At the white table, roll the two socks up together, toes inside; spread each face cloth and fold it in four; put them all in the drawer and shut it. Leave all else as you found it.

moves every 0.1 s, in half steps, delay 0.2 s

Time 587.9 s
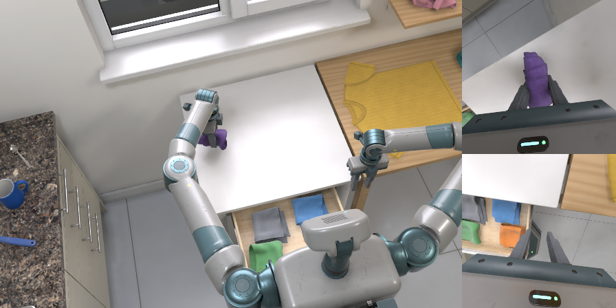C558 R581920469494600494597507521042e667836458 L448928531499600500512500599042e430848448

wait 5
L501496494500502498500
L505494487500504498500
L512490474500508500500
L521486462500510500500
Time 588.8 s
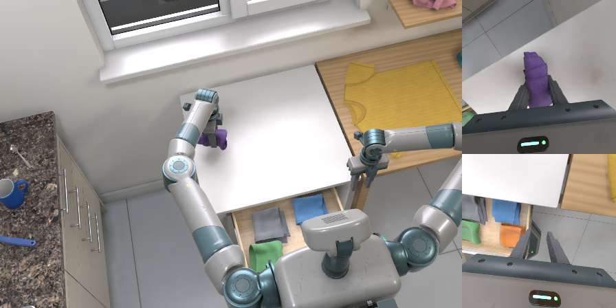C558 R581920469494600494597507521042e667836458 L449927531500600500512500599042e430848448

L531480445500516500500
L537476435500520500500
L543476426500522500500
L548480423498524500500
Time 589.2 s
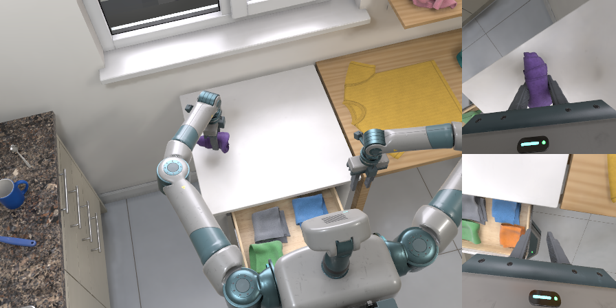C558 R581920469494600494597507521042e667836458 L451926526500600500517500599042e425846445

L551488421498524498500
L553492422498526498500
L552496424498528498500
L554496424498528500500
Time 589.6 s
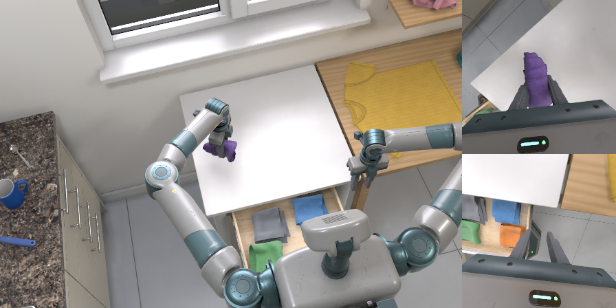C558 R581920469494600494597507521042e667836458 L459923514499600501529500596042e417843440

L556498425498530500500
L558498425498530500500
L558500427498530500500
L557498429498528500500
